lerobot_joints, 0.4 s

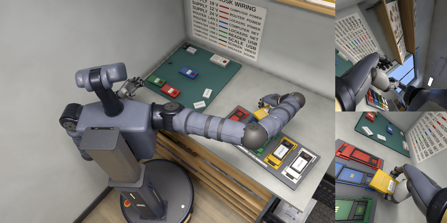R joints 67 117 -88 79 143 -66 -86, 250 -663 95, 1 1 -100, 85 53 1, 51, tips 15 13 124, 24 79 125, 7 79 125, -10 43 56, -22 42 51. L joints -7 12 -22 137 110 -45 19, 268 -24 281, -52 -77 38, -85 41 -34, 52, tips 15 -14 124, 21 -80 125, 4 -80 125, -12 -81 122, -27 -83 109. Torso joints 618. Base. Camera -494 -379 1154, 57 17 -80, 9 -99 -15
{"right_j1.pos": 67.2, "right_j2.pos": 117.0, "right_j3.pos": -88.1, "right_j4.pos": 79.4, "right_j5.pos": 143.4, "right_j6.pos": -66.1, "right_j7.pos": -85.7, "right_grip.pos": 54, "right_thumb_x.pos": 15.1, "right_thumb_y.pos": 12.8, "right_thumb_z.pos": 124.4, "right_index_x.pos": 23.5, "right_index_y.pos": 79.1, "right_index_z.pos": 125.4, "right_middle_x.pos": 6.9, "right_middle_y.pos": 79.3, "right_middle_z.pos": 125.2, "right_ring_x.pos": -10.2, "right_ring_y.pos": 42.7, "right_ring_z.pos": 55.7, "right_little_x.pos": -21.9, "right_little_y.pos": 41.8, "right_little_z.pos": 50.8, "left_j1.pos": -6.6, "left_j2.pos": 12.0, "left_j3.pos": -21.6, "left_j4.pos": 136.9, "left_j5.pos": 110.2, "left_j6.pos": -45.2, "left_j7.pos": 18.9, "left_grip.pos": 54, "left_thumb_x.pos": 15.1, "left_thumb_y.pos": -13.5, "left_thumb_z.pos": 124.1, "left_index_x.pos": 21.0, "left_index_y.pos": -80.5, "left_index_z.pos": 125.4, "left_middle_x.pos": 4.0, "left_middle_y.pos": -80.3, "left_middle_z.pos": 125.1, "left_ring_x.pos": -12.5, "left_ring_y.pos": -80.8, "left_ring_z.pos": 121.6, "left_little_x.pos": -27.4, "left_little_y.pos": -82.7, "left_little_z.pos": 109.1, "t1.pos": 617.8, "forward.pos": 0.0, "left.pos": 0.0, "turn_left.pos": 0.0}

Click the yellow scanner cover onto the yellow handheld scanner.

{"right_j1.pos": 72.1, "right_j2.pos": 120.6, "right_j3.pos": -95.4, "right_j4.pos": 66.1, "right_j5.pos": 144.1, "right_j6.pos": -83.8, "right_j7.pos": -106.7, "right_grip.pos": 38, "right_thumb_x.pos": 19.0, "right_thumb_y.pos": 54.9, "right_thumb_z.pos": 111.5, "right_index_x.pos": 21.3, "right_index_y.pos": 56.0, "right_index_z.pos": 120.4, "right_middle_x.pos": 6.0, "right_middle_y.pos": 57.4, "right_middle_z.pos": 118.2, "right_ring_x.pos": -10.3, "right_ring_y.pos": 42.9, "right_ring_z.pos": 55.3, "right_little_x.pos": -21.5, "right_little_y.pos": 41.8, "right_little_z.pos": 50.8, "left_j1.pos": -6.6, "left_j2.pos": 12.0, "left_j3.pos": -21.6, "left_j4.pos": 136.9, "left_j5.pos": 110.2, "left_j6.pos": -45.1, "left_j7.pos": 18.9, "left_grip.pos": 54, "left_thumb_x.pos": 15.2, "left_thumb_y.pos": -12.8, "left_thumb_z.pos": 124.0, "left_index_x.pos": 21.0, "left_index_y.pos": -80.4, "left_index_z.pos": 125.0, "left_middle_x.pos": 4.0, "left_middle_y.pos": -80.2, "left_middle_z.pos": 124.8, "left_ring_x.pos": -12.5, "left_ring_y.pos": -80.5, "left_ring_z.pos": 121.6, "left_little_x.pos": -28.0, "left_little_y.pos": -83.5, "left_little_z.pos": 109.7, "t1.pos": 617.8, "forward.pos": 0.0, "left.pos": 0.0, "turn_left.pos": 0.0}
